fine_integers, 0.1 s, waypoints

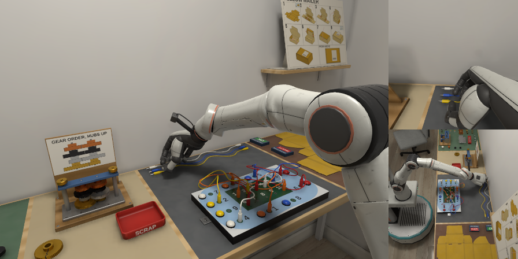R 823 58 21, 14 53 -84, 97 -25 1, 8, tips 25 46 155, 25 89 157, 9 62 105, -14 57 94, -30 56 85. Base. Camera 90 313 419, 84 -44 -31, -48 -88 -3
82297,5769,2075,-21511,-16682,-6427,822,2464,4568,15459,2532,8864,15694,880,6175,10524,-1390,5716,9397,-3036,5551,8487,0,0,0

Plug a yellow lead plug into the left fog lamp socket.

82184,5801,1592,-21354,-16541,-6642,755,2461,4548,15462,2521,8791,15687,873,6187,10548,-1423,5747,9312,-2965,5558,8419,54,17,7
